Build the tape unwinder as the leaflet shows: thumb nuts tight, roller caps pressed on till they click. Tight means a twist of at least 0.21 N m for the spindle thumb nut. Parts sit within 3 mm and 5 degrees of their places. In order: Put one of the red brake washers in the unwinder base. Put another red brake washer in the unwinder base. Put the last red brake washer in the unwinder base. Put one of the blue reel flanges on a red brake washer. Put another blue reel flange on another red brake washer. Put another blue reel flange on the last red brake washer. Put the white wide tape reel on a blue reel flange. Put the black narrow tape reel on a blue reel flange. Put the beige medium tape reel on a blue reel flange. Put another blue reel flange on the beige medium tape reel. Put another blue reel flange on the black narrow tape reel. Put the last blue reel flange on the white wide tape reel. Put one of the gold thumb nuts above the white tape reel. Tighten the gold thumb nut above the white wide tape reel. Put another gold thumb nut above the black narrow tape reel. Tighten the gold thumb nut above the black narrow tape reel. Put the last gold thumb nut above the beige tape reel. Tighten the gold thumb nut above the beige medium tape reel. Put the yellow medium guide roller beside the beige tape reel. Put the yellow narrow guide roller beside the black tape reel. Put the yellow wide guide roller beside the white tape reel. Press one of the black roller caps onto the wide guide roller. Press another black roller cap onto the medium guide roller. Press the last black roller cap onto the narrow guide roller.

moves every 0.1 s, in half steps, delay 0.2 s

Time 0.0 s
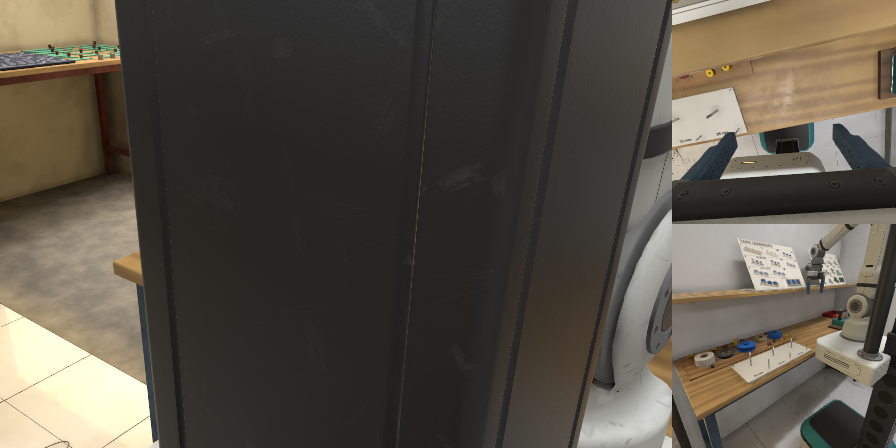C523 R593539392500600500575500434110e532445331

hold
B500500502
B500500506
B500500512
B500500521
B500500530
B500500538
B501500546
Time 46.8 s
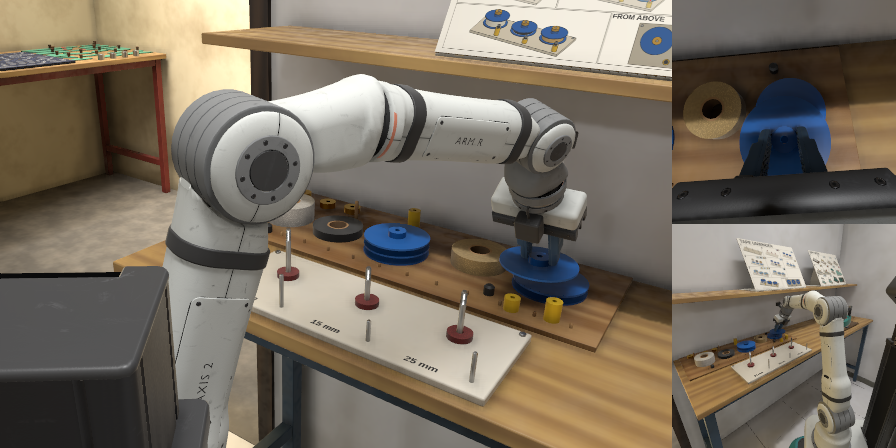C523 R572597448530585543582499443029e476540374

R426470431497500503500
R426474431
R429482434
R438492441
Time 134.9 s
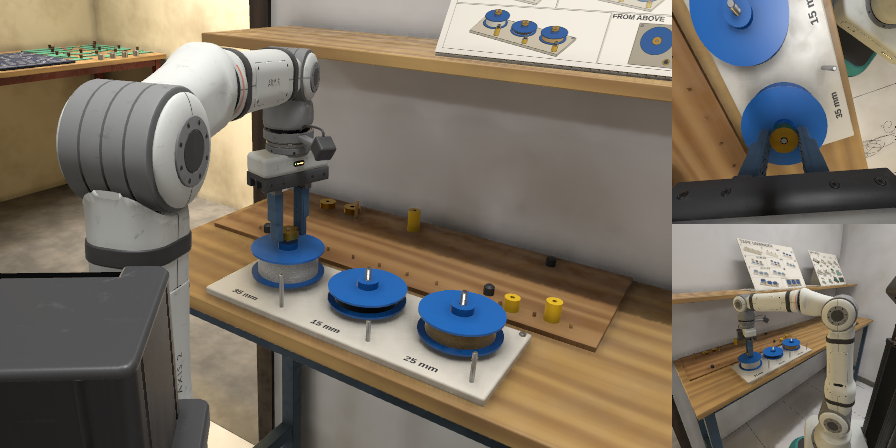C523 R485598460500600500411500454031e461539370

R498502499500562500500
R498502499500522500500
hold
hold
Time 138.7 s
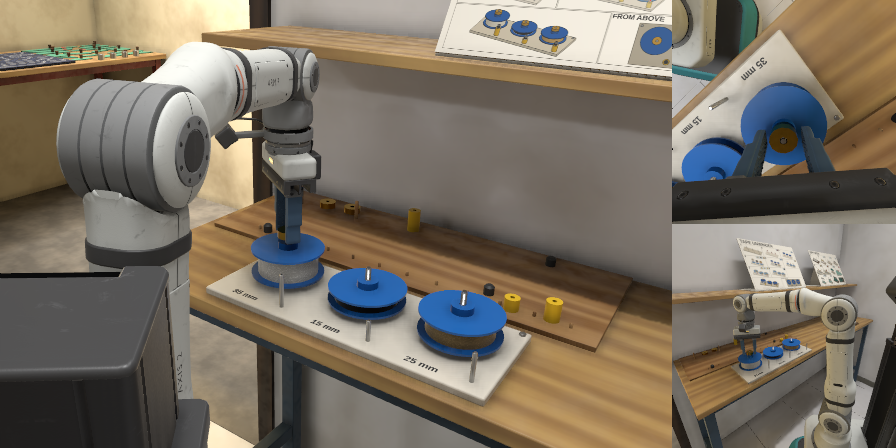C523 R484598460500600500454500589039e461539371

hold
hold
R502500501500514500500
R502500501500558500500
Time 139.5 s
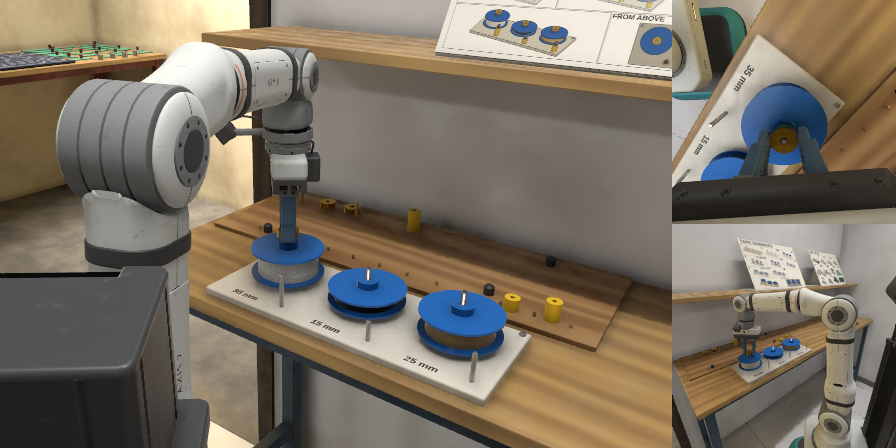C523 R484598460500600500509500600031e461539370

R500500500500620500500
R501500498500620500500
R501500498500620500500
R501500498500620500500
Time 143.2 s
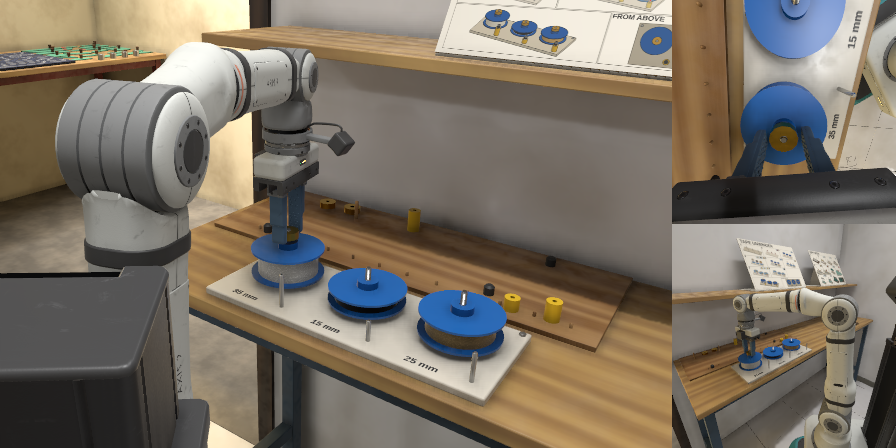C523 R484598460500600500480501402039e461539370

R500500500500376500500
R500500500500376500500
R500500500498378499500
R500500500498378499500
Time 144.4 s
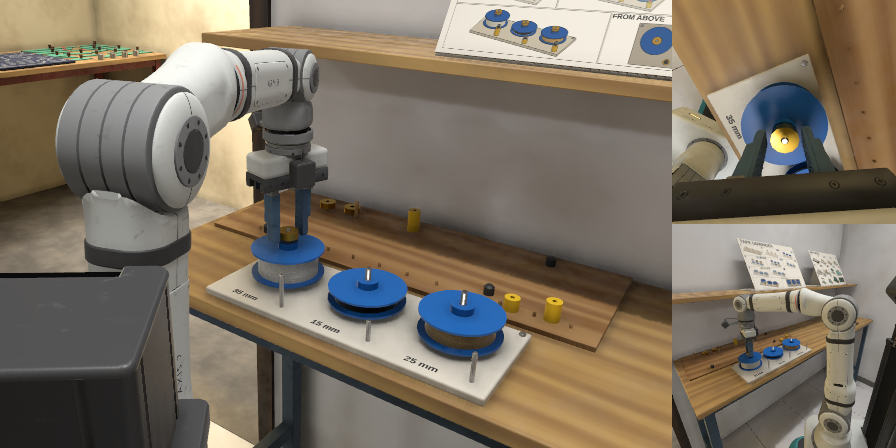C523 R484598460500600500561500579039e461539371

R500500500500382500500
R500500500500394500500
R500500500500416500480
R500500500500454500500
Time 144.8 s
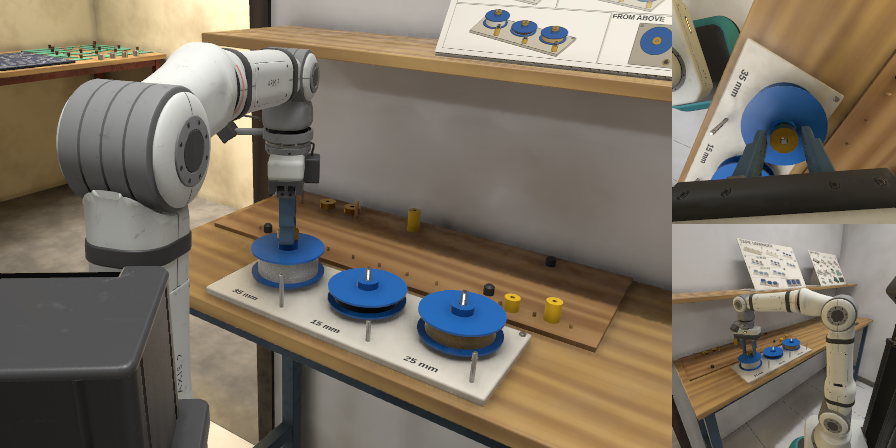C523 R484598460500600500479500598039e461539371

hold
hold
hold
hold
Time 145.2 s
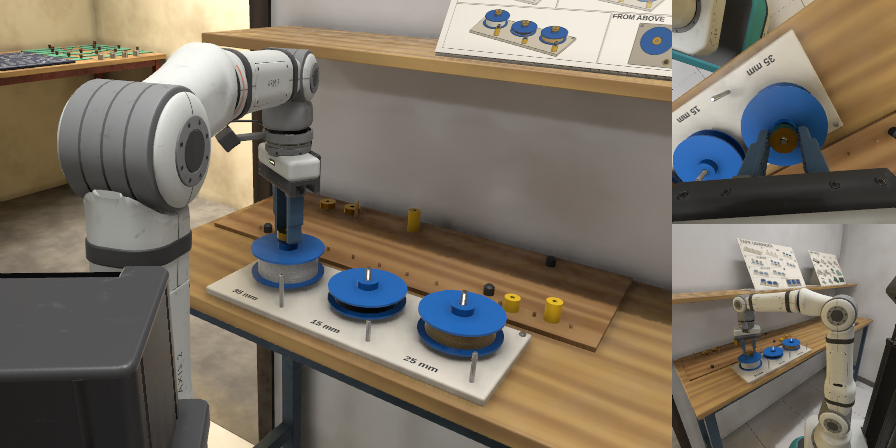C523 R484598460500600500452500588031e461539371

R500498500502514501500
R500498500502558501500
R500498500500598500500
R500498500500616500500
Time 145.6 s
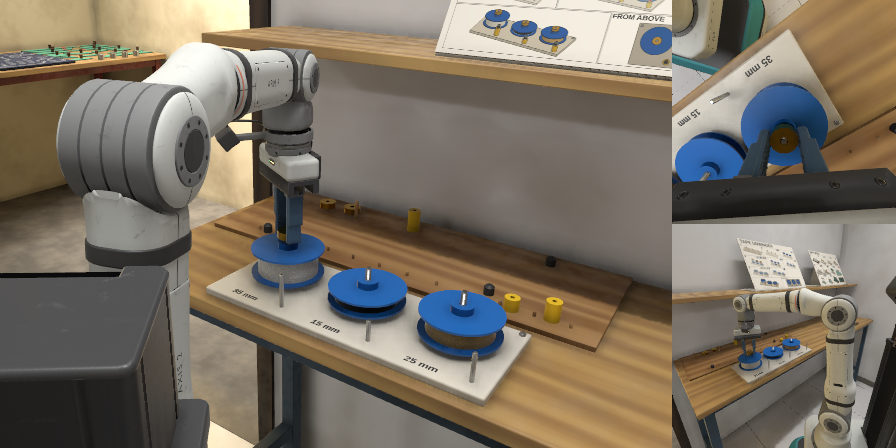C523 R484598460500600500468500595031e461539370

R500500500500620500500
R500500500500620500500
R500500500500620500500
R500498500500620500500
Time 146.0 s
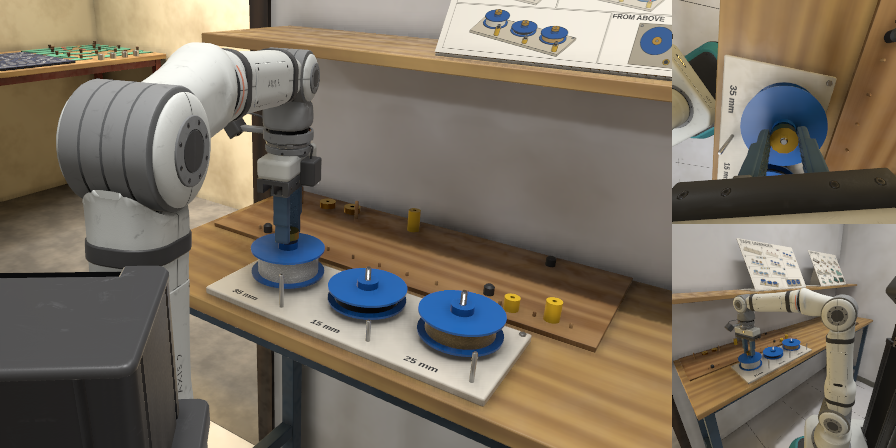C523 R484598460500600500551500586031e461539370

R500498500500618500500
R500498500500618500500
R499498498500620500500
R499498498500620500500
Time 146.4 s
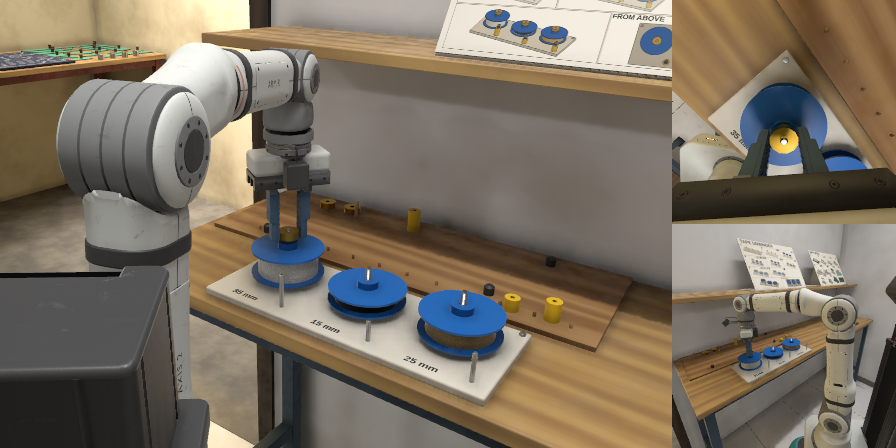C523 R485598460500600501599500517031e461539370

R498498499500620500500
R498498499500620500500
R498498499500620500500
R498498499499618502500
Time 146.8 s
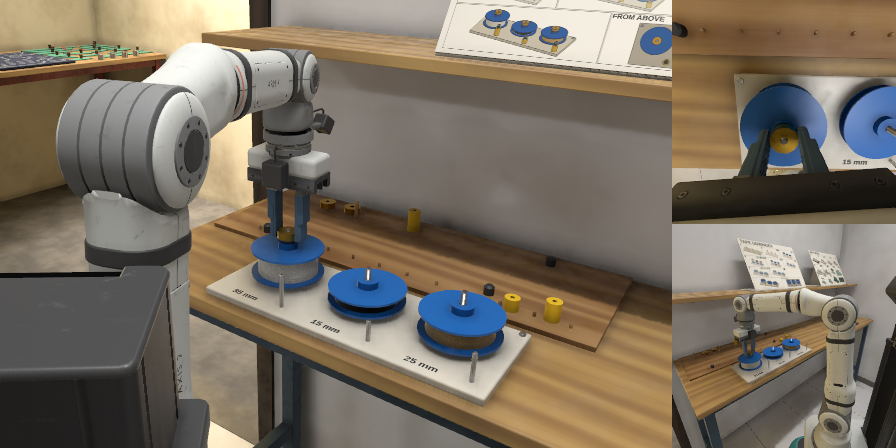C523 R485598460500600501576500435031e461539370

R498498499499618502500
R498498499500620500500
R498500499500620500500
R498500499500620500500
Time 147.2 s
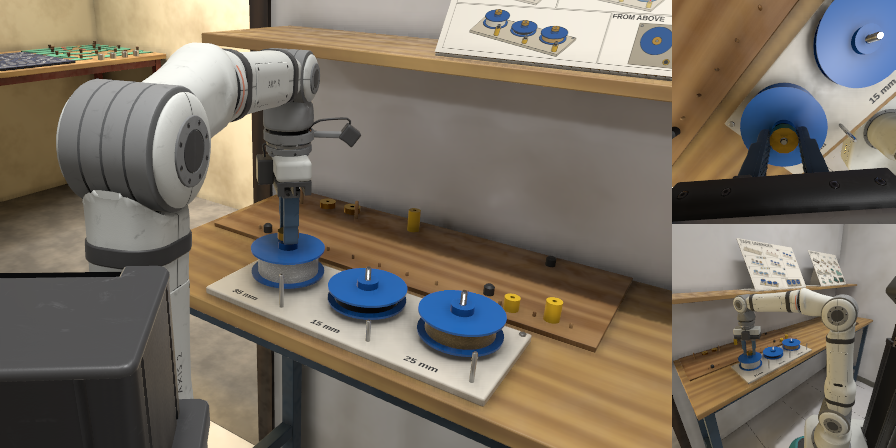C523 R485598460500600500499500400031e461539370

R498500501500620500500
R498500501500620500500
R498500501502618501500
R498498501502618501500
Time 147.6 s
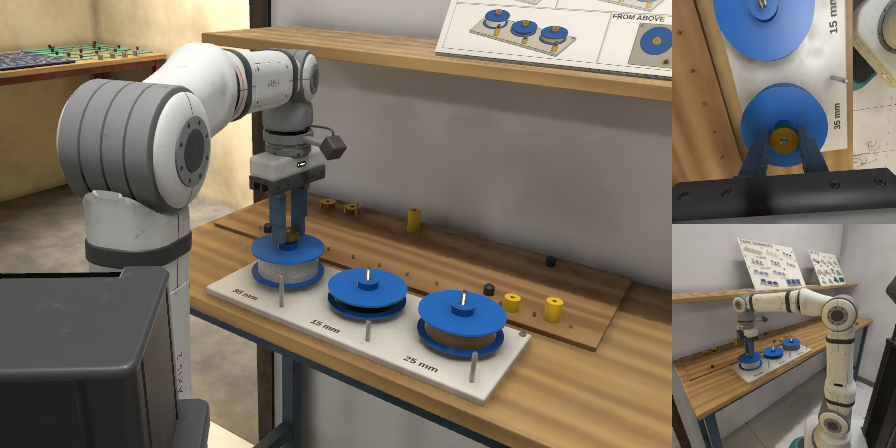C523 R485598460501600500423500437031e461539371

R498498501502606501500
R498498501500562500500
R498498501500522500500
hold
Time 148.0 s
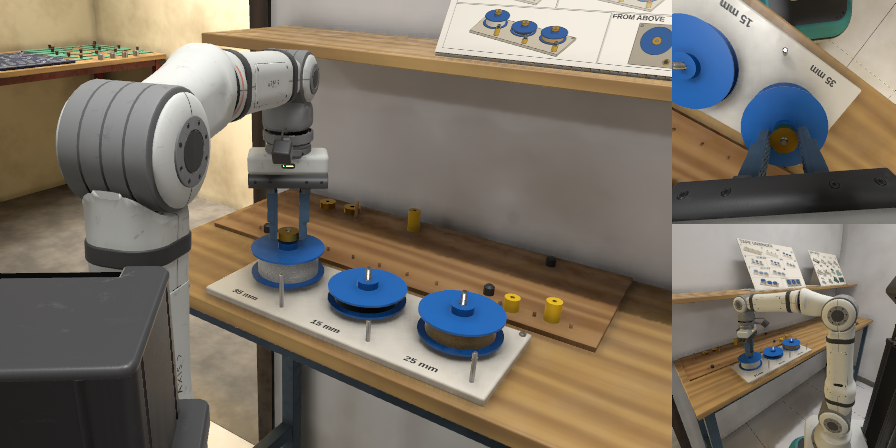C523 R485598460500600500400500501031e461539370

hold
R499498502500498500510
R499498502500498500509
hold
hold
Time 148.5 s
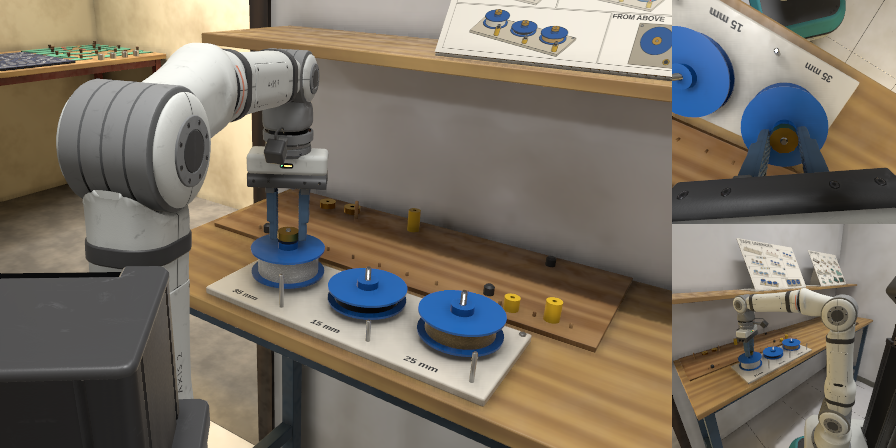C523 R485598460500600500400500503034e461539371

R500500500500484500500
R500500500500440500500
R500500500500400500500
R500500500500382500500
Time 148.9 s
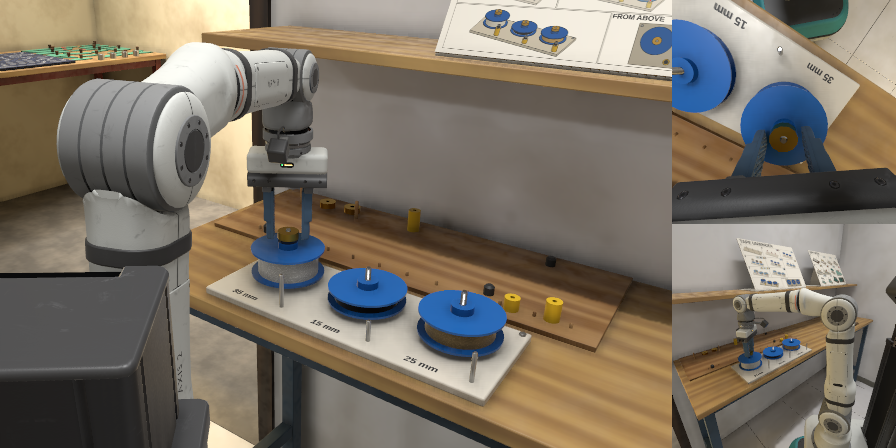C523 R484598460500600500401500484040e461539371

R500500500500378500500
R500500500500376500500
R501500498499378502500
R501500498499378502500
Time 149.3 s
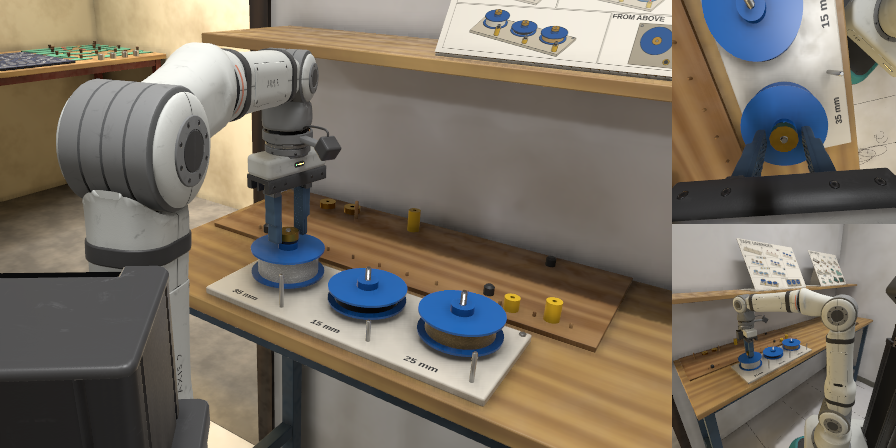C523 R484598460501600500449501414040e461539371

R500500500500378500500
R500500500500378500500
R500500500500378500500
R500500500500378500500
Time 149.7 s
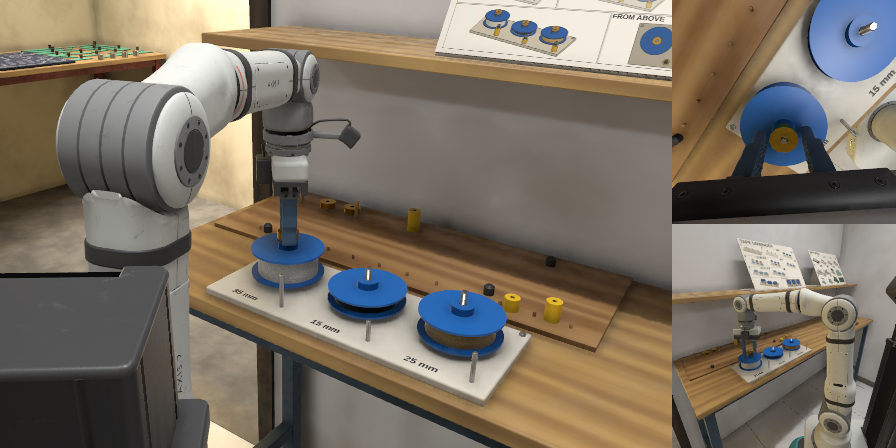C523 R484598460500600500535500406040e461539370

R498498499500378500500
R500498500500378500500
R500500500500378500500
R500500500500378500500
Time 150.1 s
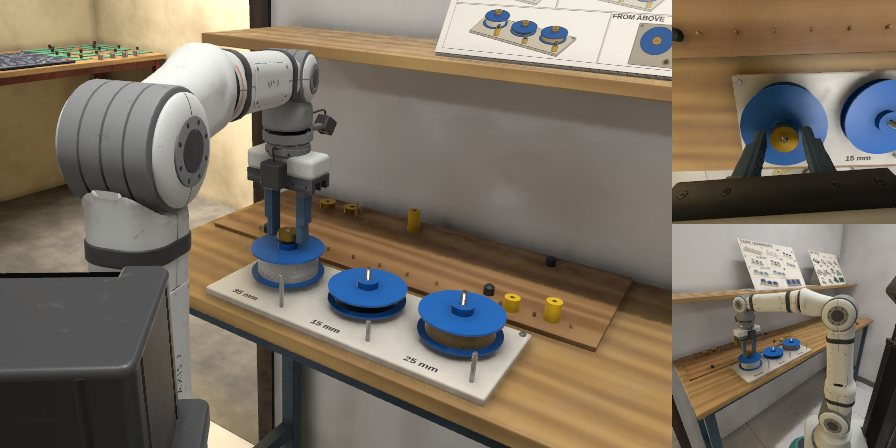C523 R484598460500600500595500469040e461539370

R500500500500378500500
R500500500500378500500
R500500500500376500500
R500500500500376500500
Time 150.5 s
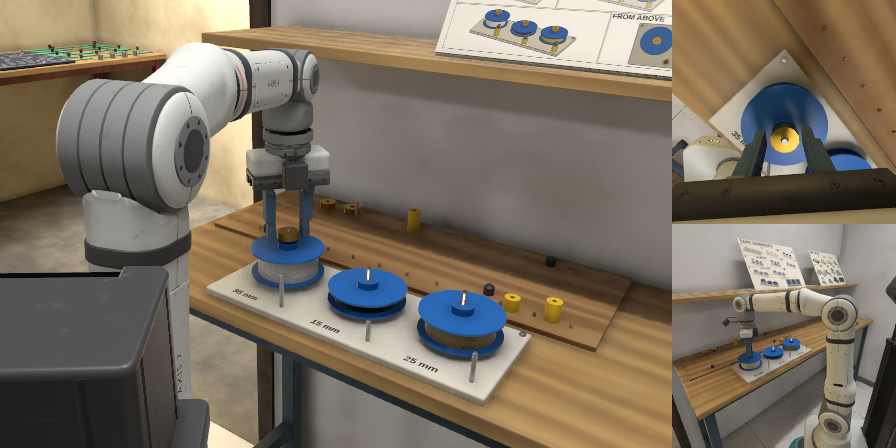C523 R484598460500600500584500554040e461539370

R500500500500378500500
R500500500500378500500
R500498500500382500500
R500498500500394500500
